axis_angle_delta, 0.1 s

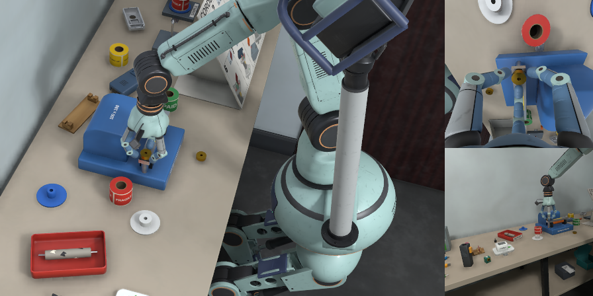R 377 152 110, 0 0 -100, 80 -60 0, 34, tips 0 -25 146, 21 12 147, -22 12 146. Camera 182 1252 1354, 1 -68 -73, -98 -16 13

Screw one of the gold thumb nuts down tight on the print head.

position: 0.0 0.0 0.0; rotation: 0.00 0.00 1.00 29.2; thumb: 0.0 0.1 0.0; index: 0.0 0.0 0.0; middle: 0.0 0.0 0.0
